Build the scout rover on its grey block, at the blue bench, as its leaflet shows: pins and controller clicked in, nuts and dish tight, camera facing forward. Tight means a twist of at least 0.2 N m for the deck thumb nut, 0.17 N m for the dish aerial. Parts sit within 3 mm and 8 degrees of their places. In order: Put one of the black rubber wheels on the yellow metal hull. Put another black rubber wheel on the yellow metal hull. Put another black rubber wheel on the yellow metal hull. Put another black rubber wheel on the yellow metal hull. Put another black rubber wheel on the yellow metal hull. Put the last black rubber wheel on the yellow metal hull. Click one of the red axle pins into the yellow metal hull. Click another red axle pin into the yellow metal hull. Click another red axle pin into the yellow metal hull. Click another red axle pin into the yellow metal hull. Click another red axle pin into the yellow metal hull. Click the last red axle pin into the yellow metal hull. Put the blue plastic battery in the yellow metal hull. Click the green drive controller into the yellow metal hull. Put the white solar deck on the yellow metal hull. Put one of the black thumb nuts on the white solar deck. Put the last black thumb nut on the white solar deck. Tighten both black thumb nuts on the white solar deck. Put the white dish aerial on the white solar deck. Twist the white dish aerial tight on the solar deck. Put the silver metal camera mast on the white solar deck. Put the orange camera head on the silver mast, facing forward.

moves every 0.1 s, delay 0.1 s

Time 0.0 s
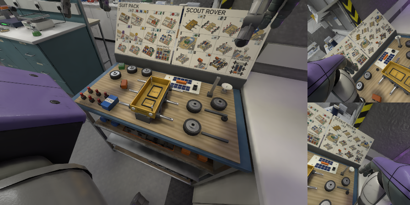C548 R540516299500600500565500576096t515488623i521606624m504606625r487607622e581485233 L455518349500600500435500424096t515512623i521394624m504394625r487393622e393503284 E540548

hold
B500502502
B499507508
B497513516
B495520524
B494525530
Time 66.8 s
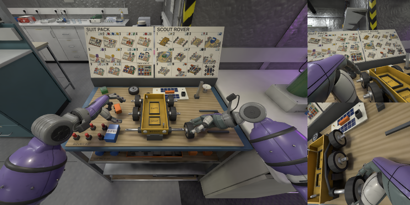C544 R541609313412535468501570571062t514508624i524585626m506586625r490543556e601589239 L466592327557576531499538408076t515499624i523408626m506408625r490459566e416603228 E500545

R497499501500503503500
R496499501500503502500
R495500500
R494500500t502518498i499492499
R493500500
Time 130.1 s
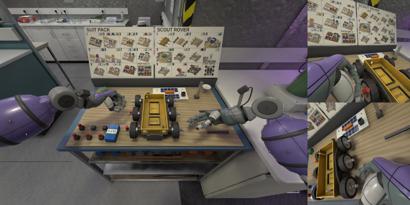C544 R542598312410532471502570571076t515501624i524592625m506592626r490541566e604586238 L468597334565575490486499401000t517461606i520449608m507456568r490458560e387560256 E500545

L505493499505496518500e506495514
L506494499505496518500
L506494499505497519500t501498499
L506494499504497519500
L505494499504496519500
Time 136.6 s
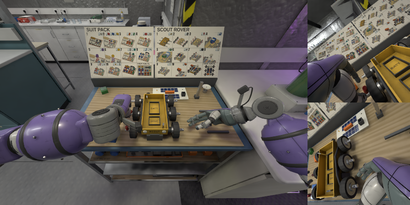C544 R542597312410532471502570571076t515501624i524592625m506592626r490541566e604586238 L474597331499592539499539408016t515475624i515432626m507457575r490460566e400567271 E500545

L501505502
L501505502
L501505502
L501505502
L501505502
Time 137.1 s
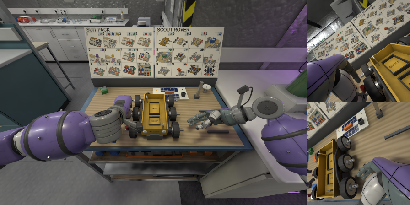C544 R542597312410532471502570571076t515501624i524592625m506592626r490541566e604586238 L474600332499592539499539408016t515475624i515432626m507457575r490460566e401568271 E500545

L501505502
L501505502
L500504501
L500503501
hold
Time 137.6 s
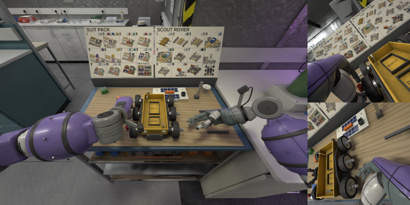C544 R542597312410532471502570571076t515501624i524592625m506592626r490541566e604586238 L474602333499592539499539408016t515475624i515432626m507457575r490460566e401569271 E500545

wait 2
Lt500494500i500506500
hold
Lt500494500i500506500
Lt500495500i501506500
Lt500496500i501506500
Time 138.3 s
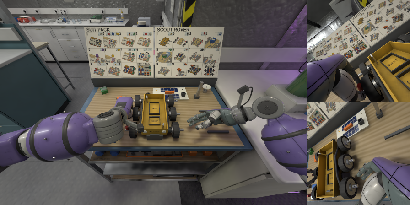C544 R542597312410532471502570571076t515501624i524592625m506592626r490541566e604586238 L474602333499592539499539408008t515469625i515437626m507457575r490460566e401569271 E500545

Lt500495500i501506500
Lt500495500
Lt500497499i500505499m500500499r500500499
Lt500493498i501509497m500500497r500500498
Lt501490496i502512495r500500497
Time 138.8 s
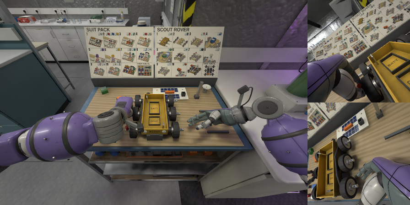C544 R542597312410532471502570571076t515501624i524592625m506592626r490541566e604586238 L474602333499592539499539408002t515466625i516441626m507457575r490460566e401569271 E500545

Lm500500497r500500497
Lt501488496i502512496m500500497r500500497
Lm500500497r500500497
Lm500500497r500500497
hold
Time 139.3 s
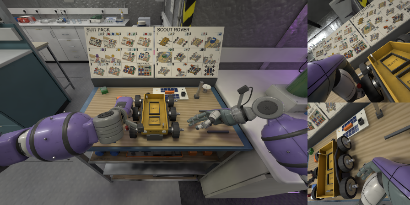C544 R542597312410532471502570571076t515501624i524592625m506592626r490541566e604586238 L474602333499592539499539408001t515465624i516443626m507456570r490460562e401569271 E500545

Lm500500497r500499497
hold
hold
Lm500500497r500499498
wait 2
Lm500499498r500499499
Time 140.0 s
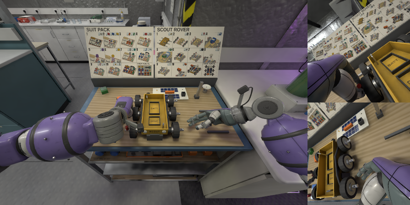C544 R542597312410532471502570571076t515501624i524592625m506592626r490541566e604586238 L474602333499592539499539408001t515465624i516443626m507456565r490458557e401569271 E500545

hold
hold
L499500501498500499500
L498500503493500496500
L497499504490501493500
L497499504489502492500e492487499
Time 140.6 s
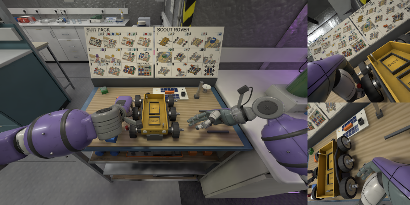C544 R542597312410532471502570571076t515501624i524592625m506592626r490541566e604586238 L474602334503594533501533406002t515465624i516443626m507455562r490457556e401568271 E500545

L497499504489502492500
L497499504489501493500
L497499504489501493500
L497499504489501492500
L497500504489501492500
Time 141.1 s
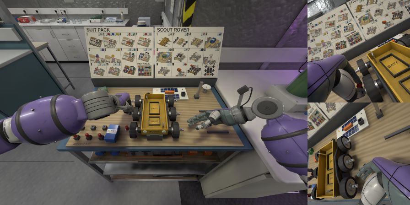C544 R542598312410532471502570571076t515501624i524592625m506592626r490541566e604587238 L473602335515598515501515401001t515465624i516442626m507455562r490457556e397563270 E500545

L497500504489502493500
L498500503491501494500
L499502502t502489497
L499503500
L500504499
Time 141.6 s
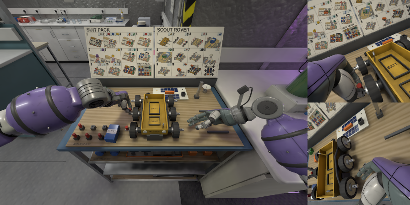C544 R542598312410532471502570571076t515501624i524592625m506592626r490541566e604587238 L472602336526597499500499400002t515465624i516442626m507455562r490457556e396560270 E500545

L500504500
L500503500
hold
hold
L500504500t502486496i503515495m500500501
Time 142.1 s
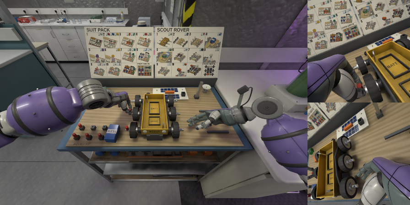C544 R542598312410532471502570571076t515501624i524592625m506592626r490541566e604587238 L472603336526597499500499400002t515465624i516442626m507455562r490457556e396561270 E500545

L500505499501500500500t502478492i504523490r500500501
L500507499t503472488i505529486
L500508499501500500500t503472488
L500508499501500500500t504472488r500500499
L499509499501499501500m500500499
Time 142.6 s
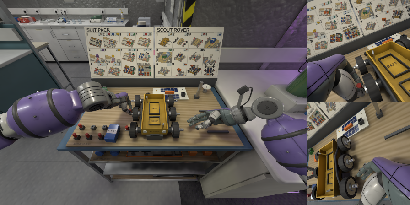C544 R542598312410532471502570571076t515501624i524592625m506592626r490541566e604587238 L473604336527596501500501400000t515464624i517443626m507455563r490457557e396561270 E500545

L499510499501499501500
L499511499
hold
L499508500500500501500
hold
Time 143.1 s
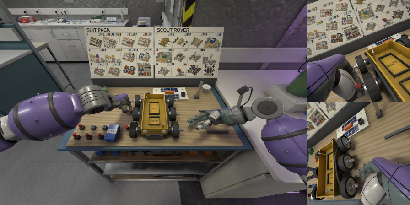C544 R542598312410532471502570571076t515501624i524592625m506592626r490541566e604587238 L472605336526596504501503400000t515464624i517443626m507455563r490457556e396562269 E500545

hold
L499506500t504479492i503522491
L499504500t501493498i501508498
L499502500t500501500i500499500
L499500500t500501500
L500497500500500500500t500502500i500499500
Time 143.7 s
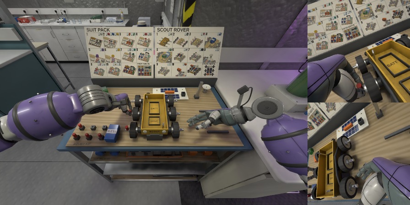C544 R542598312410532471502570571076t515501624i524592625m506592626r490541566e604587238 L472605336526597504501503400002t515465624i517442626m507455562r490457556e396562269 E500545

L500494500t500502500i500498500
L498488498500499501500t500505500i499494499m500500502r500501502e497491502
L495483495499498502500t500510500i498488499r500501505
L489484489499497506500m500501507r500501506
L482488483498496510500i499494500r500501505
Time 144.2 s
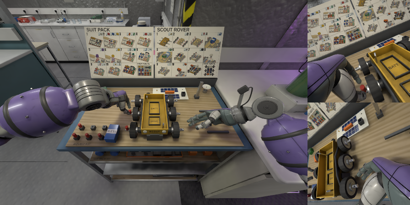C544 R542598312410532471502570571076t515501624i524592625m506592626r490541566e604586238 L471600335525597503502503400011t515471624i516435626m507455564r490458558e395559269 E500545

L476493478497494513500i500499500m499500506r500501505
L473497475497493515500m499500505r500501504
L471500474497492516500m500501504
L471502473496492516500
L471506473496493516500r500500501
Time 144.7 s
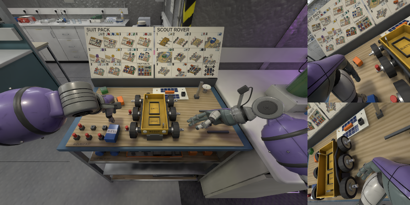C544 R542598312410532471502570571076t515501624i524592625m506592626r490541566e604586238 L456597322499600501514501401019t514477624i515429626m506457573r490460565e391555267 E500545

L472510474496493516500
L476515478497494514500
L481519483497495511500e499503497
L489520490498497506500
L495517496499498503500
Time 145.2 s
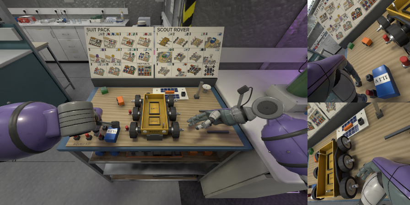C544 R542598312410532471502570571076t515501624i524592625m506592626r490541566e604586238 L443603310476597494525500403019t514477624i515429626m507457574r490460566e389555264 E500545

L499510499
hold
L500501500
hold
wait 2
L500506500t501495500i500505500
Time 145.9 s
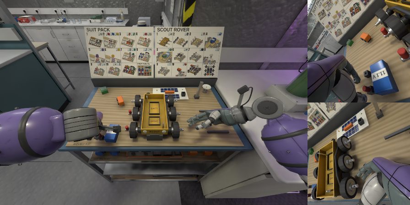C544 R542597312410532471502570571076t515501624i524592625m506592626r490541566e604586238 L442607309475597493526500403019t514477624i515429626m507457574r490460566e390557263 E500545

L500511500500501500500
L500513500i500506500
L500511500t500496500i500506500
L500507500t500496500i500506500
L500502500t499496500i500506500
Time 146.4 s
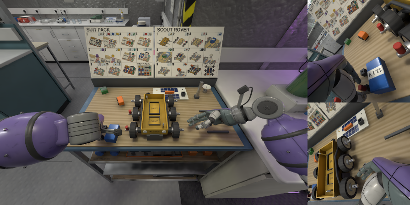C544 R542598312410532471502570571076t515501624i524592625m506592626r490541566e604586238 L442611309475596493525500403012t515472624i515435626m507457574r490460566e390559262 E500545

Lt500496500i501506500
Lt500496500i501506500
Lt500496500i501506500
Lt500499500i500503499
Lt500495498i501508497r500500499
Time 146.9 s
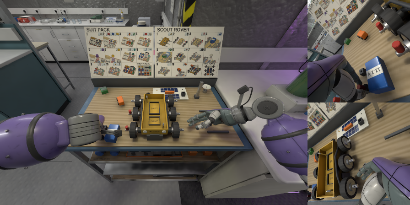C544 R542598312410532471502570571076t515501624i524592625m506592626r490541566e604586238 L442612309475597494525500403003t515467625i516442627m507457574r490460566e390559262 E500545

Lt501490497i502511496m500500497r500500497
Li502511496
Lt501489497i502511496m500500497r500500497
Lm500500497r500500497
Lm500500497
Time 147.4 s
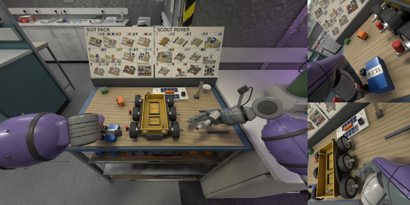C544 R542598312410532471502570571076t515501624i524592625m506592626r490541566e604586238 L442612309475597494525500403001t515466624i516443626m507457571r490460563e390559262 E500545

L500499500m500500497r500500497
L500494500
L501487500m500500497r500499497
L501484500
L501484501
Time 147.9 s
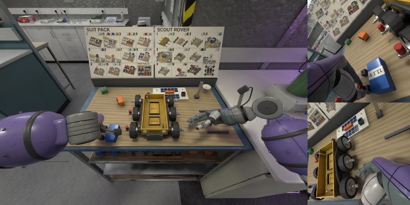C544 R542598312410532471502570571076t515501624i524592625m506592626r490541566e604586238 L442610310475597494525500403001t515466624i516443626m507457567r490459559e390558263 E500545

L504484507500501500500m500499498r500499498
L509485514500502500500
L515485525501504500500e512495520
L520484533501505500500m500499498r500499499e517494525
L525484540501506500500
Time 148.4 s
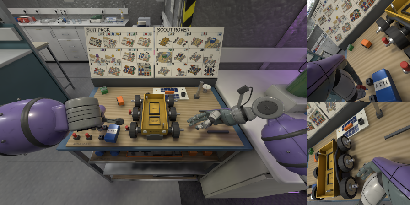C544 R542597312410532471502570571076t515501624i524592625m506592626r490541566e605586238 L446601315475597495522501402002t515466624i516443626m507456564r490458556e392556268 E500545

L528485544501507500500
L529488545501508500500
L529489546502508500500
L529491546502508500500e529494524
L528494545502508500500e529493522
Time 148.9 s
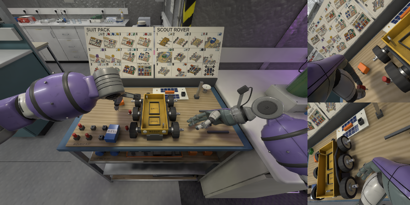C544 R542598312410532471502570571076t515501624i524592625m506592626r490541566e604587238 L459595336474597498511501401002t515466624i516443626m507455562r490457555e407555283 E500545

L525500541502507500500e527497517
L521507534502506500500e523501513
L513513521
L506516510502502500500
L501510503
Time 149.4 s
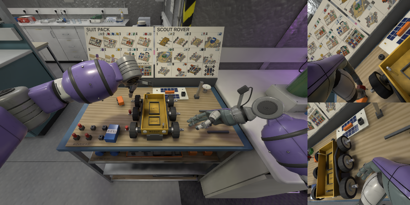C544 R542598312410532471502570571076t515501624i524592625m506592626r490541566e604586238 L473595357474596503499503400002t515466624i516443626m507455562r490457555e420553291 E500545

hold
hold
L500501500
hold
hold
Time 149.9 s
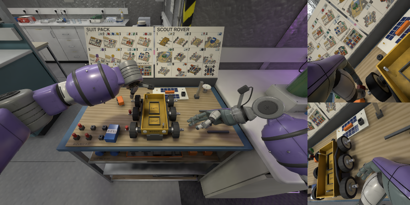C544 R542597312410532471502570571076t515501624i524592625m506592626r490541566e605586238 L473598358474596505498505400002t515466624i516443626m507455562r490457555e421555291 E500545

L500501500498499500500
L500502501496499500500
L501503501495499500500
L500505500
L500505500
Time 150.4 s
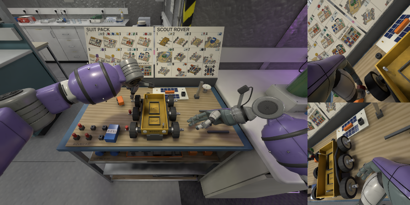C544 R542597312410532471502570571076t515501624i524592625m506592626r490541566e605586238 L473599358474596500499499400002t515466624i516443626m507455562r490457555e422554292 E500545

L499505500
L500505500
L500505500
L500506500t502490497
L500507500
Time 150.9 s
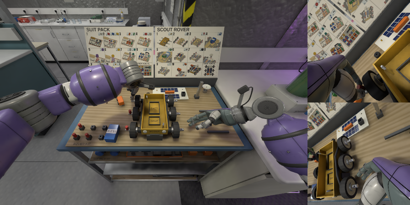C544 R542597312410532471502570571076t515501624i524592625m506592626r490541566e604586238 L473601359474596500499500400002t514466624i516444626m507455562r490457555e422556292 E500545

L500507500
L500497500
hold
hold
hold
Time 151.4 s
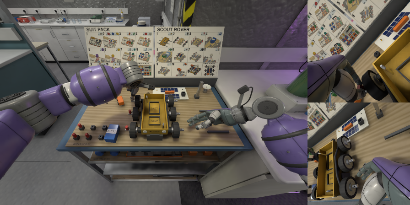C544 R542597312410532471502570571076t515501624i524592625m506592626r490541566e605586238 L473601358474596499499499400003t515467624i516444626m507455562r490457555e422556292 E500545

hold
hold
L500501500501500500500t503482494i503517494m500500501r500500501
L500503499t504473489i504526488
L500504499501500500500t504472488i504527487
L500506499t504472488i503529486
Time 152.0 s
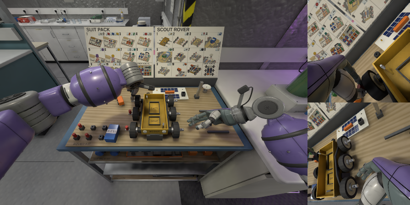C544 R542597312410532471502570571076t515501624i524592625m506592626r490541566e605586238 L473602358474596501499500400001t515465624i518444626m507455563r490457556e422556291 E500545

L500506499501500500500
L500507499
L499508499501501501500t506473488r500500499
L499509499
L499510499500500500500
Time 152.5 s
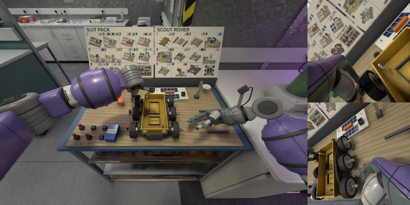C544 R542597312410532471502570571076t515501624i524592625m506592626r490541566e604586238 L473603359473596503499503400000t514464624i517443626m507455563r490457556e422557291 E500545

L499511499500500500500
hold
hold
L499510499t508474489i505529485m500500499
hold
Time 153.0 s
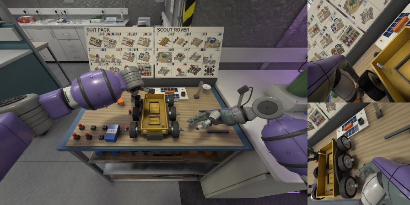C544 R542597312410532471502570571076t515501624i524592625m506592626r490541566e604586238 L473603359473596505498505400000t513464623i517443626m507455563r490457555e422558291 E500545

L499510499499500500500
L499509498502501500500
L499507496505502500500
L499508497505502500500
L500507498502501501500
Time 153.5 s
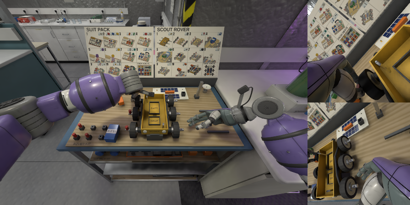C544 R542597312410532471502570571076t515501624i524592625m506592626r490541566e605586238 L473604358474596510496510401000t515464624i516443626m507455562r490457555e420559290 E500545

L501507499498499504500
L502507501495498507500
L502507502492498505500
L501507503490498500500
L499506503492498496500
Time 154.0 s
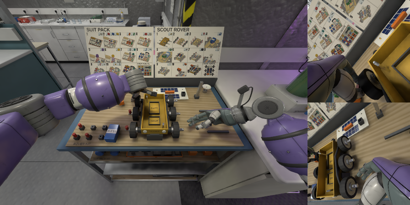C544 R542597312410532471502570571076t515501624i524592625m506592626r490541566e604586238 L473604359468595504498504400000t514465624i516444626m507455562r490457555e424558292 E500545

L498506502494498494500
L497506500498500493500
L497506499502501493500
L497506497505502495500
L498507496507502498500
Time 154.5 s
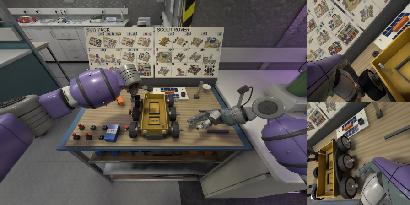C544 R542597312410532471502570571076t515501624i524592625m506592626r490541566e604586238 L473604359477597500499500400001t515465624i516444626m507455562r490457555e422558291 E500545

L500507498504501503500e498501498
L502507499500499506500e507498504
L502507500498499505500
hold
hold
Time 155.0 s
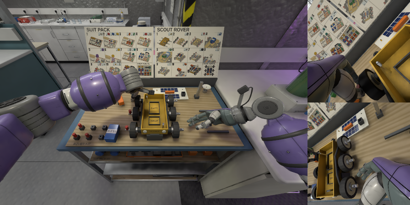C544 R542597312410532471502570571076t515501624i524592625m506592626r490541566e604586238 L473604359474596505498505400001t515465624i516444626m507455562r490457555e421558290 E500545

hold
R504498503502498498500 L500505499t504486495i503515494
R508496506504497495500 L500503499t500499500i500501500
R512494509506495493500 L500501500499501500500t500501500i500499500
R515493510507494491500 L500499500t500502500i499499500
R519491512509493489500 L500496500t501502500i500499500
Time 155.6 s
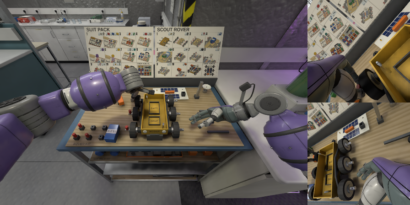C544 R544596313412537469503567574076t515501624i524592625m506592626r490541566e606584240 L473604358474596505498505400003t515466624i516442626m507455562r490457555e421558290 E500545

R520490513511492488500 L500493499t500502500i499498500
R521490513511491487500 L498488498t500508500i499491499m500501504r500502504
R521490513511491487500 L494485496t500510500i499486498r500501505
R520490513511491487500 L484486491500499501500t500507500m499501508r500501506
R521490513511491487500 L473490484i500495500m499500505r500501506
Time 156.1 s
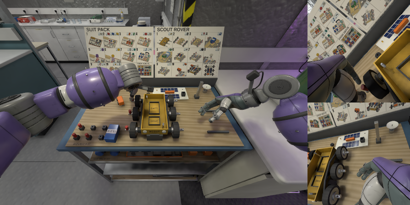C544 R556592320430563466503550586076t515501624i524592625m506592626r490541566e609577247 L472599357474596505497504400014t515474624i515434625m507456565r490458559e419556290 E500545

R521490512511491487500 L464494478499499500500i500501501m500500506r500501505
R521490512511491487500 L460496475m500501504r500501504e461493475
R520490512511491487500 L458497474e461491472
R520491513511491487500 L457499473498500500500m500500502
R521491513511491487500 L457502473
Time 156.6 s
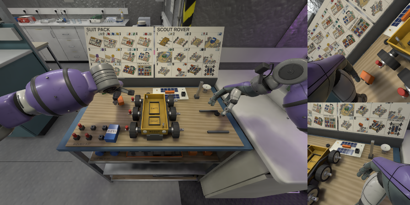C544 R567588326450581470499533594076t515501624i524592625m506592626r490541566e612570252 L456596348473596504498504400019t515477624i515429626m506457573r490460565e402553279 E500545

R521490512511491487500 L456503473498499500500
R520491511511492487500 L457504474
R521491512511492487500 L457505474
R521491512511491487500 L459507474
R520491511511491487500 L460510475498499499500
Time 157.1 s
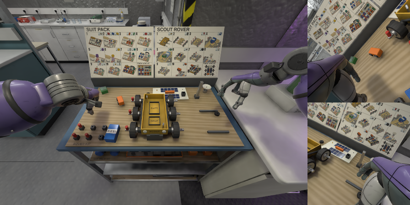C544 R580583334478596484488514598076t515501624i524592625m506592626r490541566e614565253 L431597332473596502499502400019t515477624i515429626m506457574r490460566e384549259 E500545

R517493510510492489500 L467513479
R515494509508494491500 L475516485
R512496507506496493500 L485517491
R508497505504497495500 L493516496
R504499502502498497500 L498510499
